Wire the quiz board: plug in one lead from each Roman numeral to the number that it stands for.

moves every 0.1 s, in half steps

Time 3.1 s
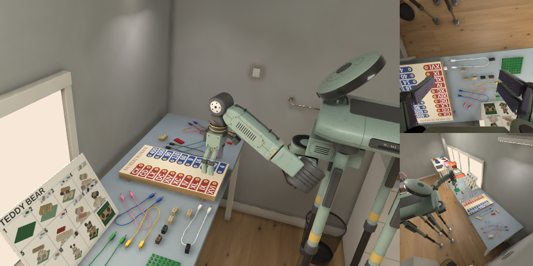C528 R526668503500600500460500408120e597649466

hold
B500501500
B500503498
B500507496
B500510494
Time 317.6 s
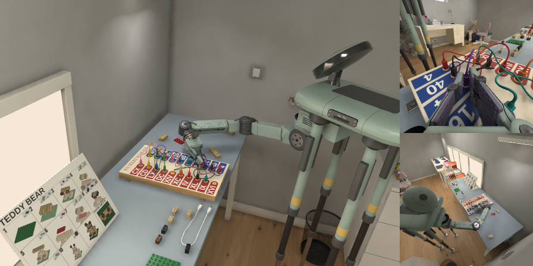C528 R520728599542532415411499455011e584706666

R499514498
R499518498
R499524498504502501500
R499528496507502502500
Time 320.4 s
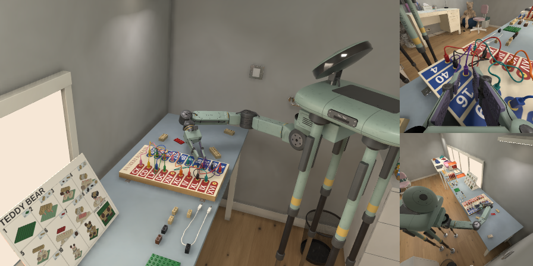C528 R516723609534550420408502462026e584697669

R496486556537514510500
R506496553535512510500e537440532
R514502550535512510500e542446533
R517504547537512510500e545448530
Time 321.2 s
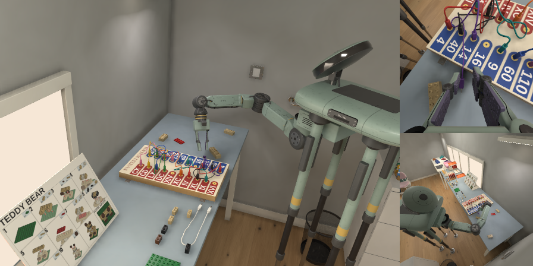C528 R521724629512588453402503481026e600675680

R515506529537512510500
R513504521534512508500
R509502514530510508500
R504502507521508506500
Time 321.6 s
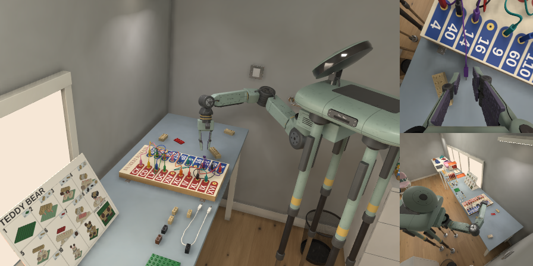C528 R524724633503597474401501490026e606665681

hold
hold
hold
R501522496502498499497
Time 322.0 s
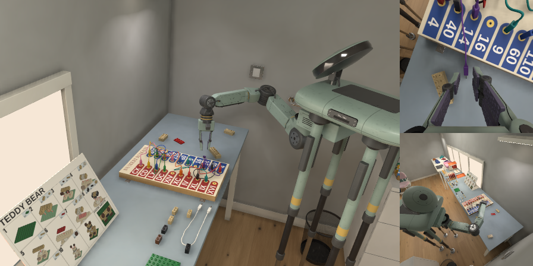C528 R524725633502597476400500491026e606663681

R503544489503498501500
R502548487503498501500
R502534487
R501520489
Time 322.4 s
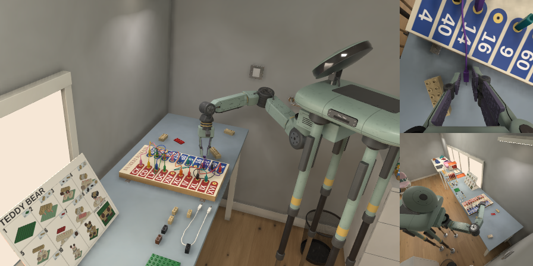C528 R524734630502597478401500490023e605666681

R500510494
hold
hold
R500500500500500500477
hold
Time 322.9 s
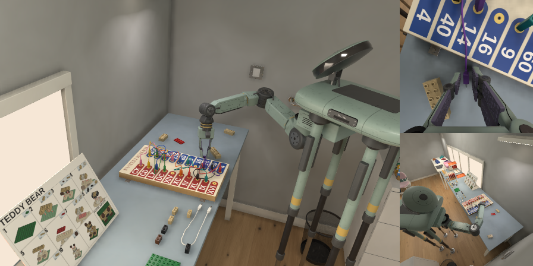C528 R524734630502597478401500490023e605667681

hold
hold
hold
hold
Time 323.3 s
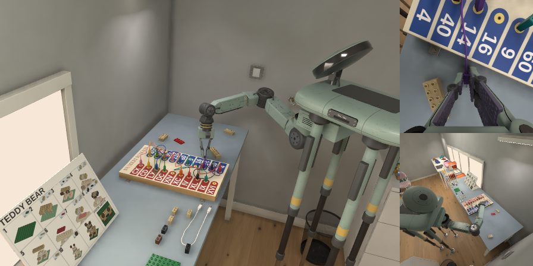C528 R524734630502597478401500490012e605667681

hold
hold
hold
hold
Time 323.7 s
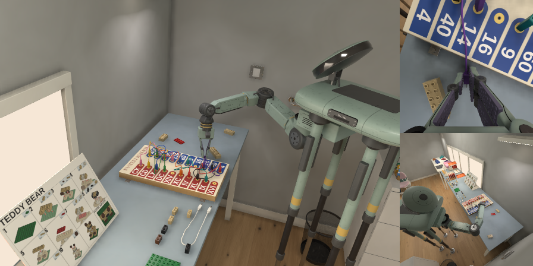C528 R524734630502597478401500490011e605667681

R500500500500500500510
R500500500500500500507
hold
hold
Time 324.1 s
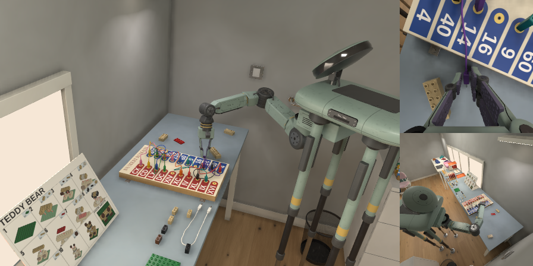C528 R524734630502597478401500490018e605667681

R499500498500502500500
R500500494
R501500491502502499481
hold
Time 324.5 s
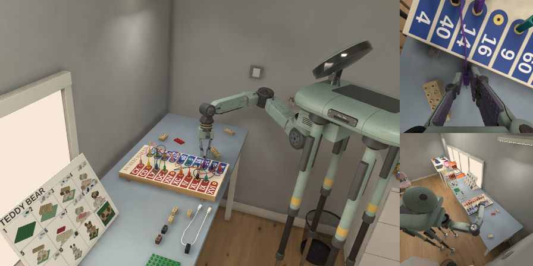C528 R524734629502598478400500491015e604666681

R499500498500500500500
hold
hold
hold
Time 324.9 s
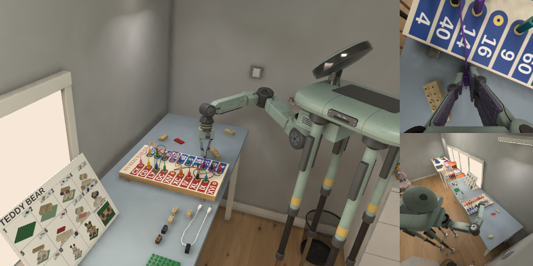C528 R524734628502598478400500491011e604666681

hold
hold
hold
hold
R500486500
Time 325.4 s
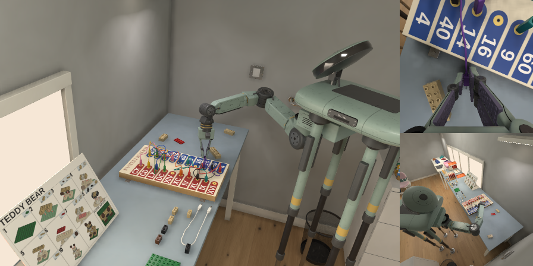C528 R524734628502598478400500491011e604666681

R500470500498500501500
R497450497488504502500
R491434492478508503500
R482422483471510503500
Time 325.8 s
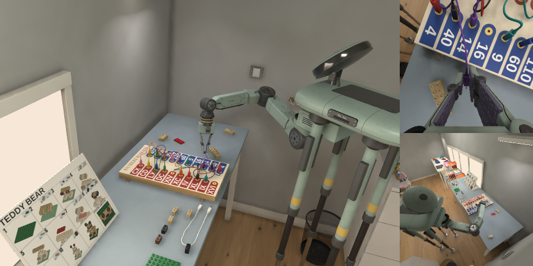C528 R523725628500596471400498494011e606665681

R472416471467510502500
R460416458465510502500
R452422448466510504500
R444432436466510504500e461512483
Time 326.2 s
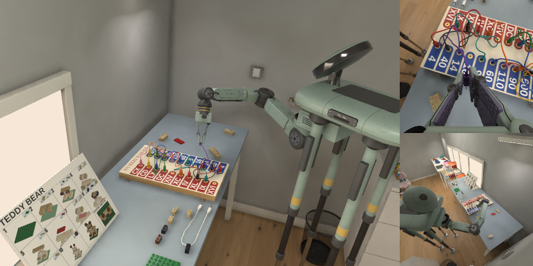C528 R516707620495586449400496502011e603667680

R441448431466512504500e459518481
R439468431466512504500e457532482
R439484431466512504500e457544482
R439496431466512504500e463550482
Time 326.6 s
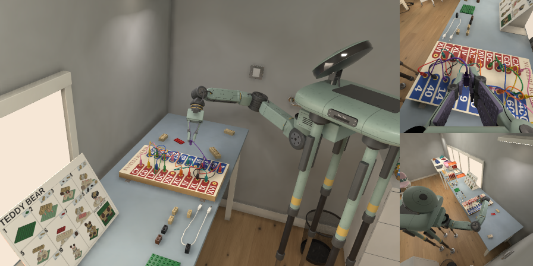C528 R503699605488571430401495511011e594673676

R439506431466512504500
R442516434466512504500
R448528441466512504500
R457550450466512504500
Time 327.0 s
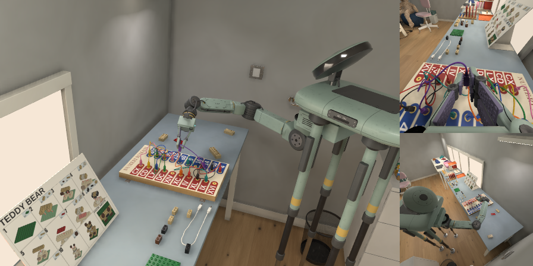C528 R490702591481551416402496520011e586686672

R467566462466512504500
R480574475468510504500
R488574483471510503500
R494560494480508502500
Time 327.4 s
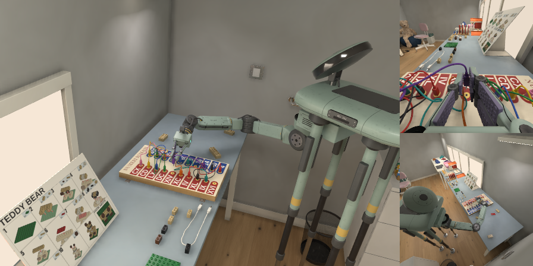C528 R485716585473530408404499528011e587708669

R497538499
R501520502
R500510500500500500500
R500504500
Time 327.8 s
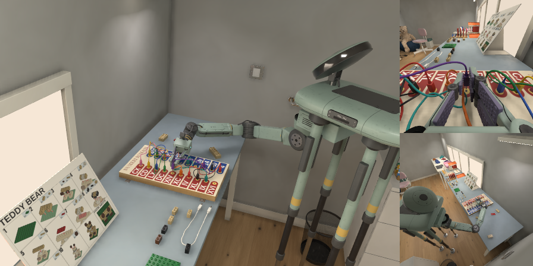C528 R485722585471526408405500530011e589714668

hold
hold
R500502500
R499508498502500499500
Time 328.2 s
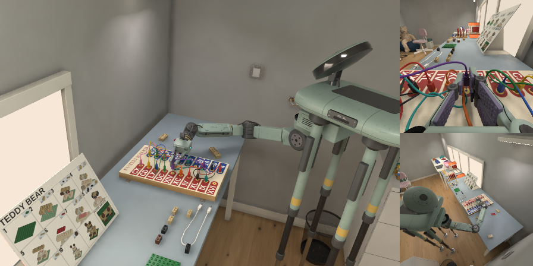C528 R485722585471526408404500530011e589714668

R499512498
R499512498502500499500
R500512500
R502512499
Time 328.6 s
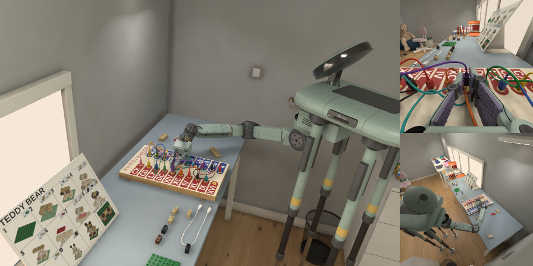C528 R485725585472527408404500529011e589714667

R500514500
R500516500
R500516500502500499500
R500516500504500499500
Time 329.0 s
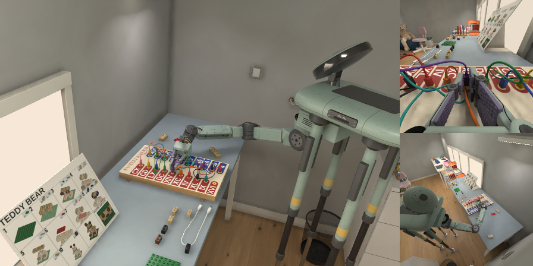C528 R485727585471527408404500530011e589715667

R499518498
R499520498506500498500
R499524498
R499526498506500498500
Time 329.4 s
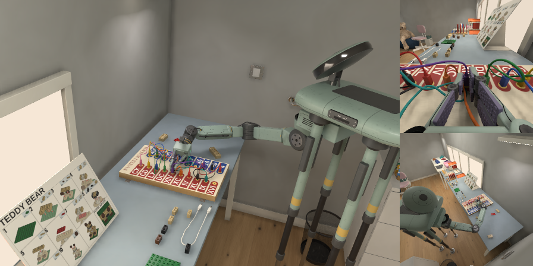C528 R485728585471528408404499530011e589715667

R499528498505500496500
R499530498507500496500
R499536496
R499540496507500496500
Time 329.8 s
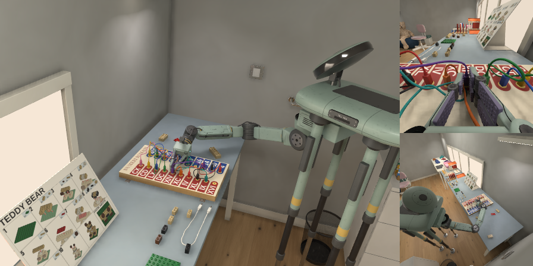C528 R485728585471529409405499530011e589715667

R499546496509500495500
R498504501500500500500
R498502501499500498500
hold
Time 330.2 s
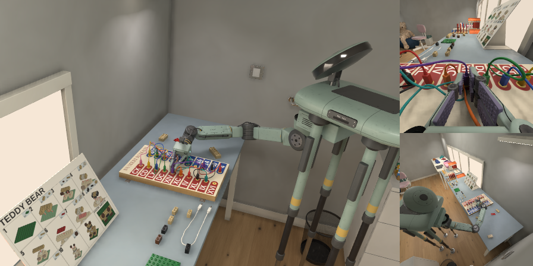C528 R485729585472529409404500529011e589715667

hold
hold
hold
R501502497
hold
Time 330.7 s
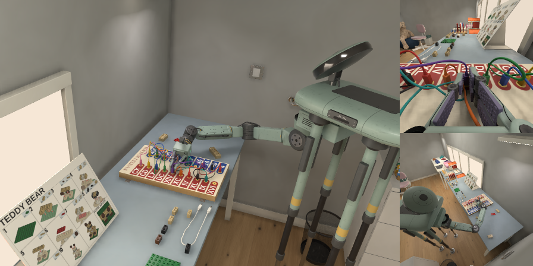C528 R485729585471529409405499530011e589715667

hold
R499502498499500498515
hold
hold
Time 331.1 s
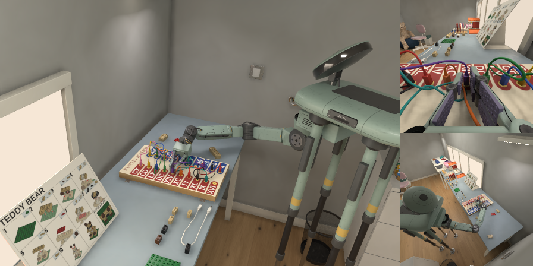C528 R485729585471529409405500530015e589715667

hold
hold
hold
R503498501
R505488511
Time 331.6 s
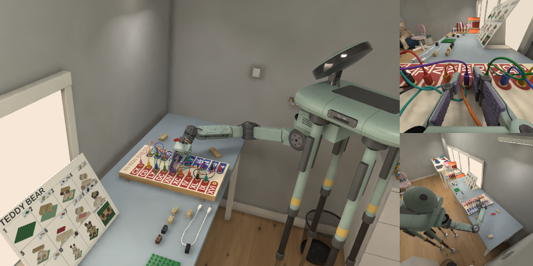C528 R485728585472530409405500530026e589715667

R508472525502500499500
R514446538511500496500
R522428537523500493500
R528414514532502490500
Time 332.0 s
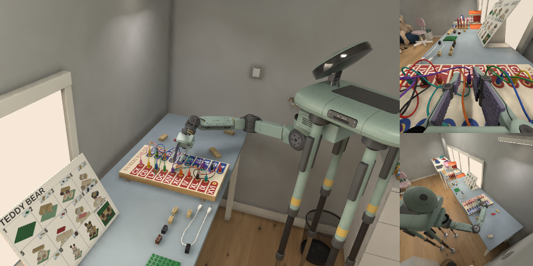C528 R489719590474540412404502529026e591705672

R524404488536504489500
R530402468541502489500
R539436436539500486500
R542458420539502486500e475360462
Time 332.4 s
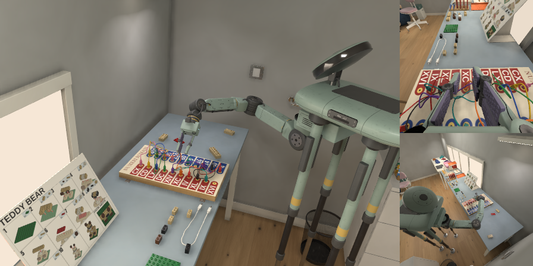C528 R496701581476564427405502532026e588677673

R545474417538502486500e476372449
R548484412536502487500e470390436
R546494412536502487500e460428431
R546496412536500487500e448464426
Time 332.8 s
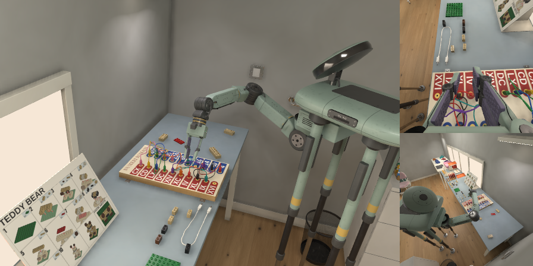C528 R506698563483583447406502534026e582654660

R545496415536502487500e440488420
R546496412538502486500e433500408
R545498410536502487500e434502395
R544508413536502487500e439506385
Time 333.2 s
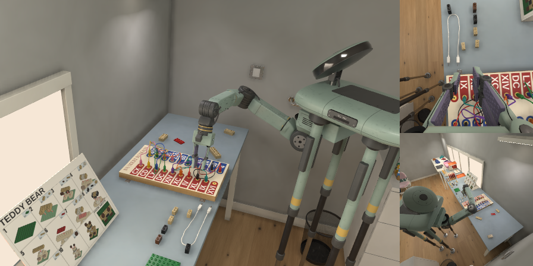C528 R515698544491595471407502536026e569653642

R546520412538502486500e446504374
R543542417538502486500
R539560423536502487500
R531574438536502487500
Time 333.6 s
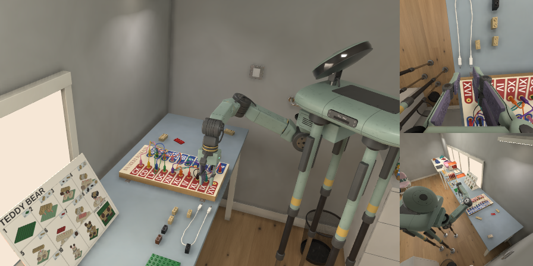C528 R524708527501600498408502538026e559653615

R526584448536502487500
R516580466532502488500
R510572478531502490500e497528411
R503554489521500493500e500520439
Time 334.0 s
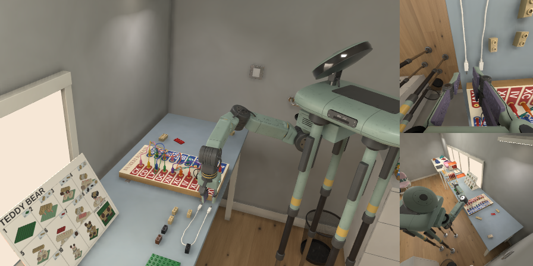C528 R527724520510597522408501540026e556660592

R501536496510500497500
R498520501
R500510500
R500502500
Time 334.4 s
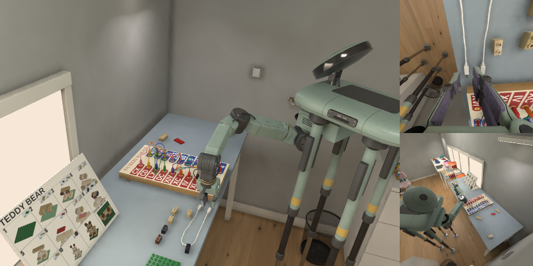C528 R527728520511596524408500540026e556662588

hold
hold
R499524498500494500500
R499546498500488500500
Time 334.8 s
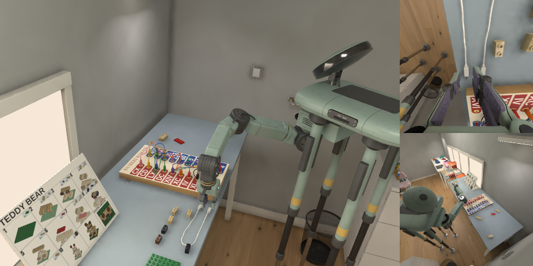C528 R527731520510597524407500537026e556663588

R499548498500490500500
R498534501
R500524500
R500512500
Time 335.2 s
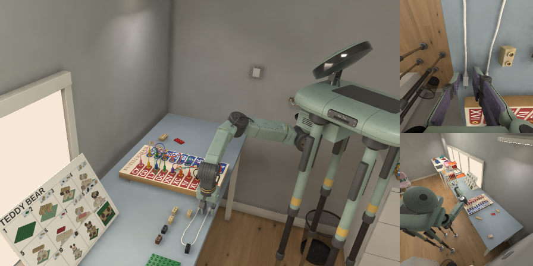C528 R527738520509597524406500534026e555667588

hold
hold
R500502500500500500474
hold
hold
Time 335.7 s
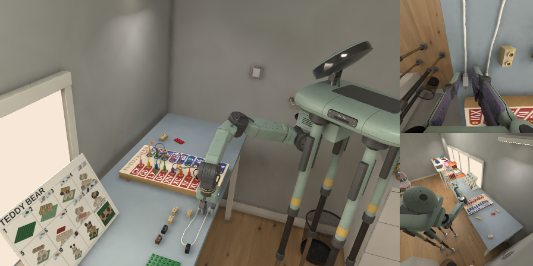C528 R526738520509597524406500535022e555667588

hold
R500502500
hold
hold
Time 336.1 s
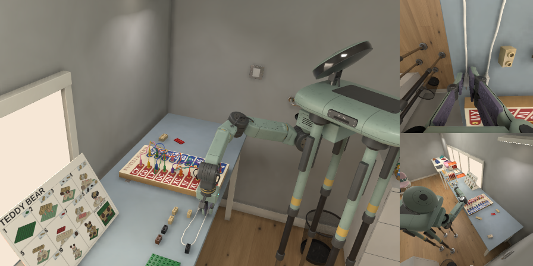C528 R527738520509597524406500534011e555667588

hold
R500498500
R500488500498500501500
R500472500496500501500
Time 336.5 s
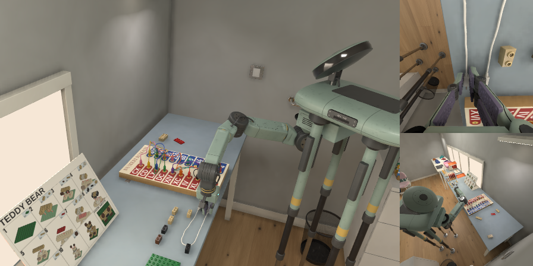C528 R527737520509597524406500534011e555666589

R502448506487500504500
R504430511477500507500
R503418522468500510500
R505412530464498511500
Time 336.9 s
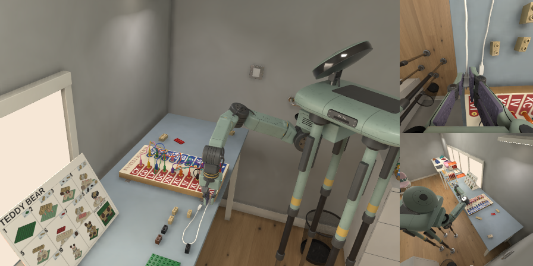C528 R527724522503600509406500534011e556658602

R508414539464498511500e519478620
R510412547464500511500e522500625
R510422551463500509500e528512623
R509432556461498510500e537516625
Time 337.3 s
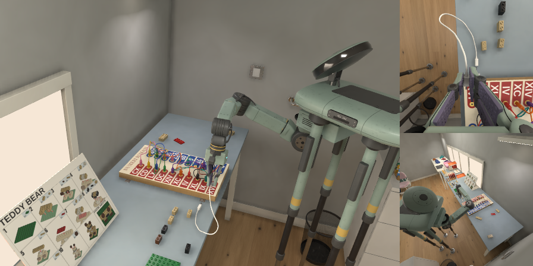C528 R529705532494598482406500533011e561656628

R510454558463498509500e542530621
R510472558464498511500e550542619
R509488556464500511500e559546616
R511498555462500512500e563564608
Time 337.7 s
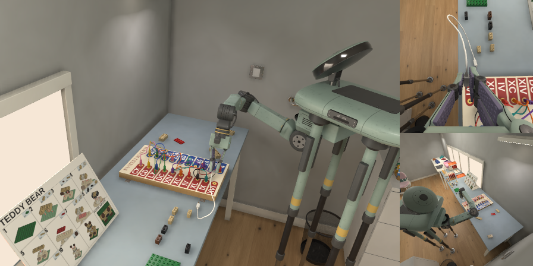C528 R531698544486589456405501532011e572663653

R512502557462498512500e568584603
R511506555464498511500
R509506556464498511500
R508508554462498512500
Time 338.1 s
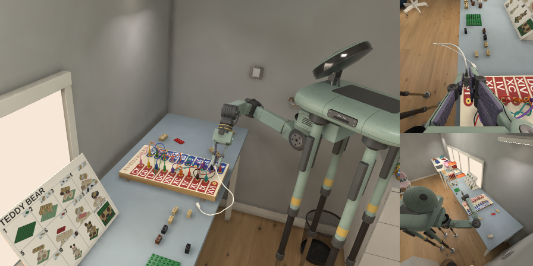C528 R534699556479572434405501531011e587683672

R510516551462498512500
R508530546464498511500
R508550539464498511500
R506566532464498511500
